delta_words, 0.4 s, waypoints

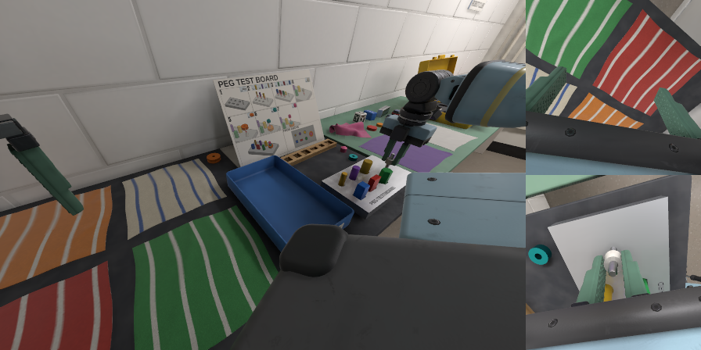R 401 303 481, -1 100 2, 55 2 -83, 21. L -231 131 80, 0 100 0, -58 0 -81, 110. Base. Head -54 37. Camera 370, 0 60 80, 100 0 0

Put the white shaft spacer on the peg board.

R down 19 close 20 E501500
